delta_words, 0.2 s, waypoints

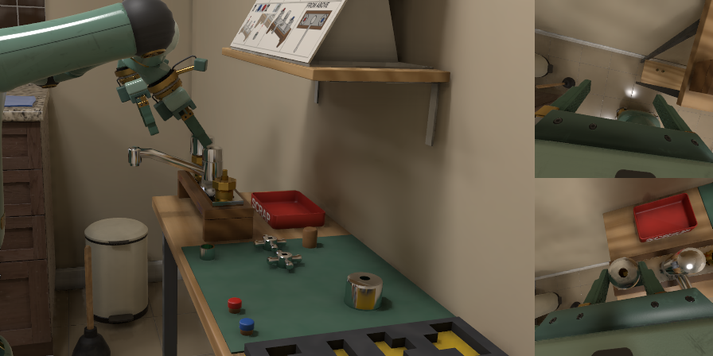R -128 248 1256, 54 82 18, 30 1 -95, 51. L -278 266 1476, 33 94 10, 29 0 -96, 110. Base. Camera 385, 1 25 97, 100 -4 0

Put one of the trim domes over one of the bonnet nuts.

R down 5 near 1 close 10 L right 0 B500500500
